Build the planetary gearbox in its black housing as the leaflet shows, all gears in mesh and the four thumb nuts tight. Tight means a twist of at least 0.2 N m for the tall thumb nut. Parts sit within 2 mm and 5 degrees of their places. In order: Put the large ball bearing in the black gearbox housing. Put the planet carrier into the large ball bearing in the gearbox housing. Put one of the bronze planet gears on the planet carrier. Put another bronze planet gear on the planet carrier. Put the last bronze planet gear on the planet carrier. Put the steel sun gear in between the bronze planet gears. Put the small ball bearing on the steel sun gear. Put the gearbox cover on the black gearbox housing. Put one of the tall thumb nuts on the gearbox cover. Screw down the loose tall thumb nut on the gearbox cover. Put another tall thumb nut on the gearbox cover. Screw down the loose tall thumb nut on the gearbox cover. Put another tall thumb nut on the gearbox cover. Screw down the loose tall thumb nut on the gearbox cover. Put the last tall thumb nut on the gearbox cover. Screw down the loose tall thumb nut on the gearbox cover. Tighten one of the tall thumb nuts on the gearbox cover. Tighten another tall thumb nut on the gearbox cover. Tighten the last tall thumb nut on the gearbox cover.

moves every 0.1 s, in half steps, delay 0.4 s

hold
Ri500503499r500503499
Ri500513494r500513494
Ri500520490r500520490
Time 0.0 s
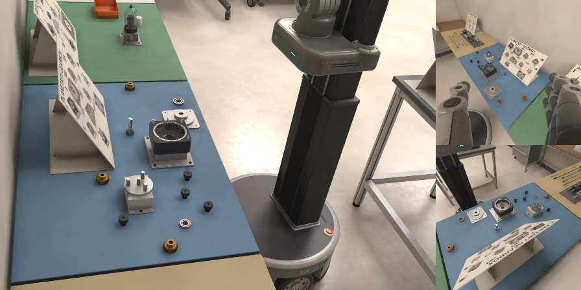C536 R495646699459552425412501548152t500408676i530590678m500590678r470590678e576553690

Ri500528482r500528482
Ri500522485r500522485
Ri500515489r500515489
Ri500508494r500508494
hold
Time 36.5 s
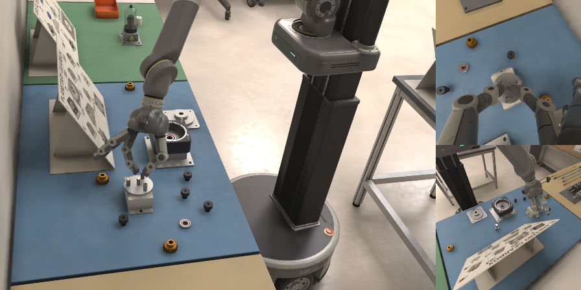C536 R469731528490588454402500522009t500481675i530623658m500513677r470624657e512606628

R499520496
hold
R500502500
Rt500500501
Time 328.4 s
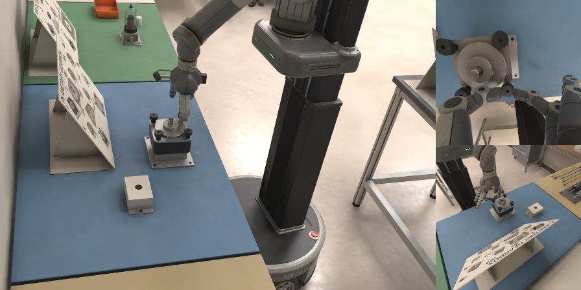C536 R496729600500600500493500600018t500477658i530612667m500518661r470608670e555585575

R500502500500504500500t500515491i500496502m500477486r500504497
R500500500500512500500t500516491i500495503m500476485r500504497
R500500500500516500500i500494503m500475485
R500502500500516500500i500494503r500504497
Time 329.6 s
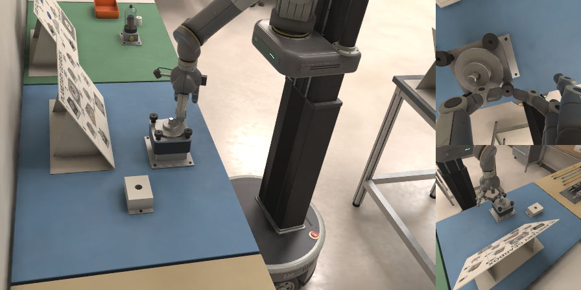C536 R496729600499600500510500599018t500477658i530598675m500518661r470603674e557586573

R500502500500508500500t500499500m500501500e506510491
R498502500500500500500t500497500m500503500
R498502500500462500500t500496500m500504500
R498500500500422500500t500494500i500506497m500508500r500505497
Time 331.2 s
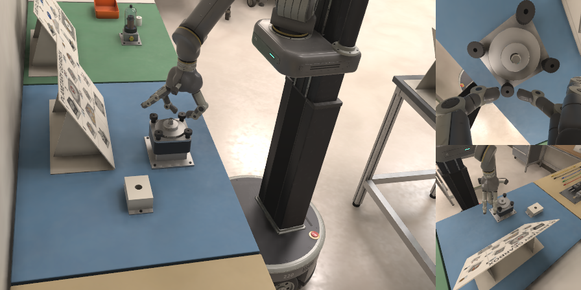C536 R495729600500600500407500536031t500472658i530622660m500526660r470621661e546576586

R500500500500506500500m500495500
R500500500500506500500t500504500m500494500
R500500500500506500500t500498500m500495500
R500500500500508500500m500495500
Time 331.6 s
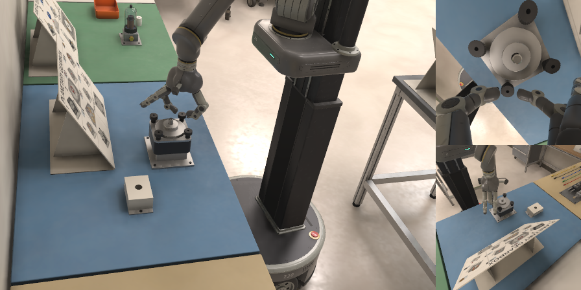C536 R495729600500600500407500536029t500473658i530625657m500525660r470621660e546576587

R500500500500512500500t500502498i500499501m500495497r500504497
R500500500500526500500i500497503r500502498
R502500500498538500500t500504498i500496503m500495497r500501499
R502500500500544500500t500504498m500494497r500499501
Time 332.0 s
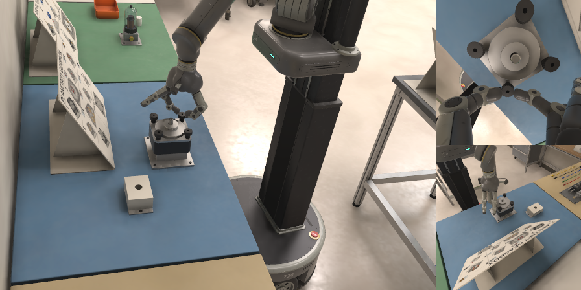C536 R496729600500600500408500540020t500476659i530625657m500519661r470620661e546576586

R502500502500546500500t500504499i500498502m500493497r500495504e518516477
R500500500500546500500t500505498i500495504
R500500500500546500500i500493505m500491496r500497502
R500502500500546500500t500506497i500496503r500497502
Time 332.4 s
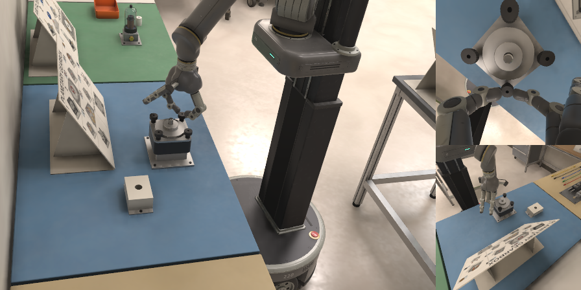C536 R495729600500600500418500557018t500476658i530622659m500518660r470622660e547577584

R502502500500546500500i500496503m500489495r500496503
R502500500500546500500t500507497i500497502r500495504
R502500500500544500500t500508497i500495503m500488494r500495503
R500500500500530500500
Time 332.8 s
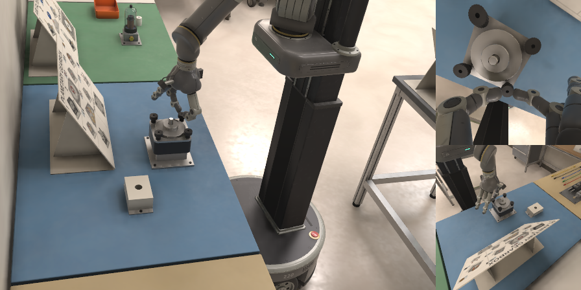C536 R495729600500600500443500582019t500476658i530617664m500518660r470617663e551581580

R500500500500516500500t500508496i500497502m500486493r500497502
hold
Rt500509495i500498502m500485492r500497502
hold
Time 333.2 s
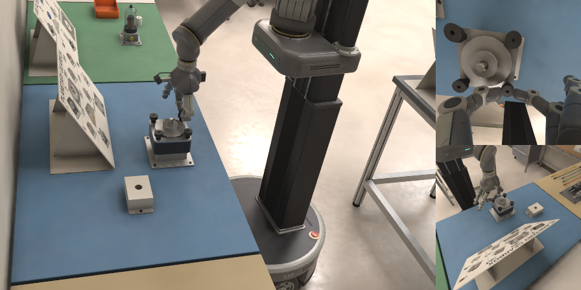C536 R496729600500600500474500597018t500477658i530612667m500518660r470612667e554583576

Rt500510495i500497502m500483491r500497502
R500500500500502500500
R500500500500514500500t500511494m500482490r500497502
R500500500500524500500i500498501m500481490r500497502
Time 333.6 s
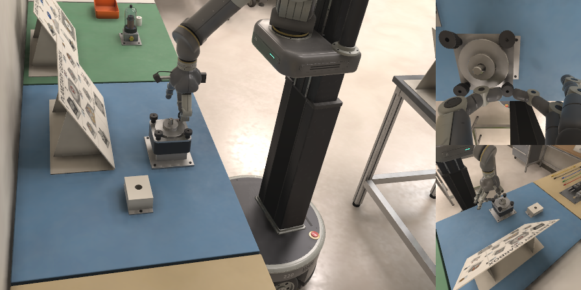C536 R496729600500600500481500598018t500477658i530609669m500518660r470609669e554584576

R500502500500520500500t500512493i500497501m500481489
R500502500500512500500i500497502m500480489r500497501
Rt500513493i500497502m500479488
Ri500497502r500497501
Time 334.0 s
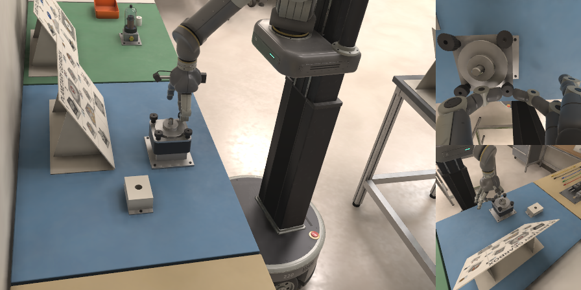C536 R496729600500600500487500599018t500477658i530606671m500518660r470606671e554584575

Rt500514492m500478487r500498501
Rm500477487r500497502
R500500500500504500500t500515492i500498501m500477486
R500500500500510500500
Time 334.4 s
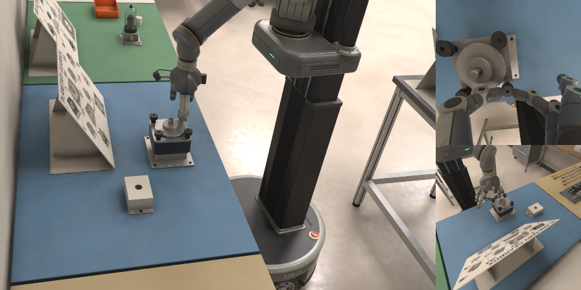C536 R496729600500600500494500600018t500477658i530602673m500518660r470602673e555585575

R500502500500516500500t500516491i500497501m500475485r500497501
R500502500500518500500
R500502500500516500500i500497501m500474484r500497501
R500502500500514500500i500497501r500498501
R500502500502510500500
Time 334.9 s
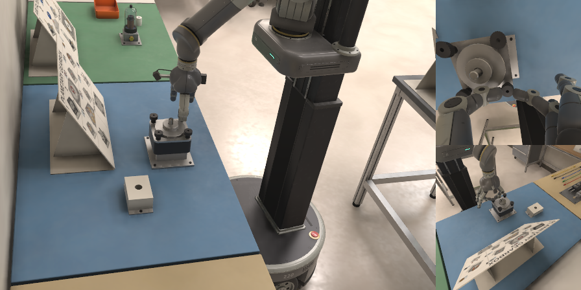C536 R496729600500600500497500600018t500477658i530600674m500518660r470600674e555585574

hold
R500502500500504500500
hold
hold
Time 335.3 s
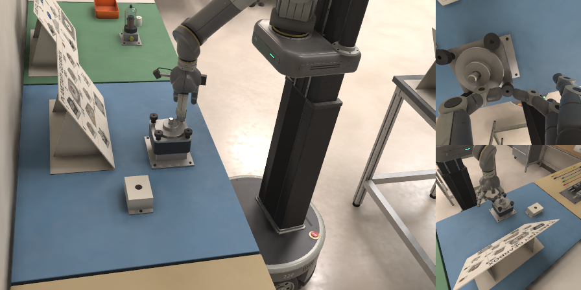C536 R496729600500600499508501600018t500477658i530597675m500518660r470596675e556586574

R500502500500504500500t500508496m500486493
R500502500500506500500t500500499m500499500e505510493
R500502500500508500500t500498500m500501500e508510491
R500502500500502500500t500497500m500503500e503504496
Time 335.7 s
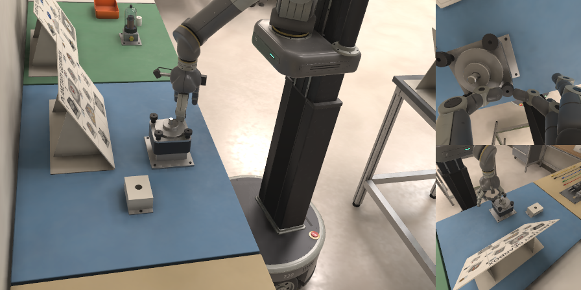C536 R496729600500600500510500599018t500477658i530596676m500518661r470595676e556586573

R500500500500464500500t500496500m500505500e490488510
R498500500500424500500t500495500i500508496m500508500r500508496
R498500500500410500500t500497500i500518490m500506500r500516491
R500500502502412500500i500520488m500503500r500517490
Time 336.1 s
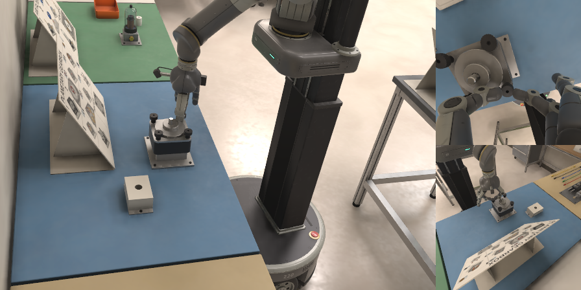C536 R496729600500600500513500599019t500476658i530596676m500518661r470595676e557587572

R500498500502414500500i500519487r500516490
R500498498500416500500i500512491r500513491
R498500500500416500500i500508494r500511492
R498500502500422500500t500501500i500505496r500508494
